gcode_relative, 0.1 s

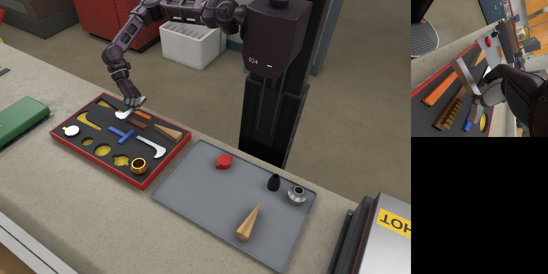R 411 -380 96, 37 -2 -93, -1 100 -3, 5, tips 13 27 104, 13 53 105, 5 37 56, -9 35 49, -18 34 45. Base. Camera 976 319 849, -58 -37 -73, -54 84 0

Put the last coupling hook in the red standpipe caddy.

G91 G1 X4.6 Y-7.3 Z0.3 A-0.1 B0.1 C-4.0 S0.0
